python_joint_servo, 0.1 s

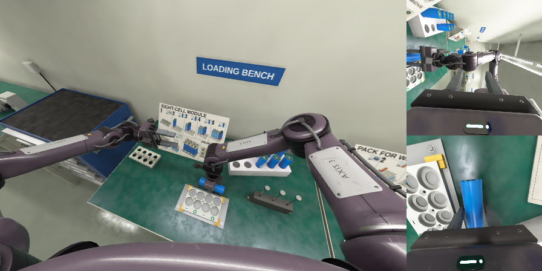R joints 84 6 -128 85 -52 -4 -80, 413 -26 21, 0 -1 -100, 94 -35 0, 47. L joints 75 64 -104 91 5 73 -24, 470 142 323, -18 -98 0, 0 0 100, 53. Torso joints 881. Base. Camera 135 7 739, 66 3 -75, 5 -100 0
right.servo_j([1.458, 0.110, -2.230, 1.488, -0.902, -0.061, -1.390])
right.gripper.move(0.047)
left.servo_j([1.306, 1.116, -1.817, 1.586, 0.087, 1.268, -0.419])
left.gripper.move(0.053)
torso.move(0.881)
base.move(0.000, 0.000, 0.000)

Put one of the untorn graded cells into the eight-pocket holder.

right.servo_j([1.456, 0.108, -2.231, 1.484, -0.903, -0.059, -1.392])
right.gripper.move(0.000)
left.servo_j([1.306, 1.115, -1.816, 1.585, 0.087, 1.269, -0.419])
